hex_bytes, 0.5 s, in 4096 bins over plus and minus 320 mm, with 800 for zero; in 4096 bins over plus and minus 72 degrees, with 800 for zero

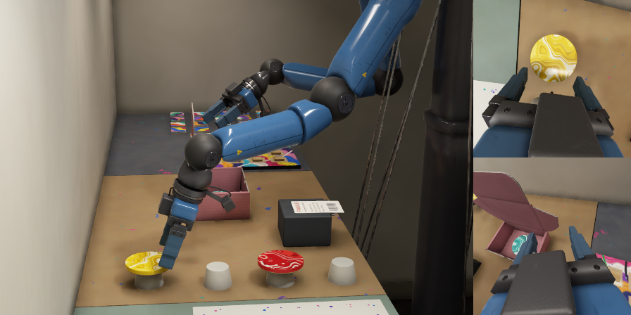R -60 528 2048, -73 53 -43, -50 0 86, 66. L -139 646 1439, -34 94 -3, -8 0 100, 94. Base. Camera 717, 0 30 96, 100 0 0

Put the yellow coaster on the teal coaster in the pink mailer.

8008008008008008004C88237FD8968008008001DF800800800
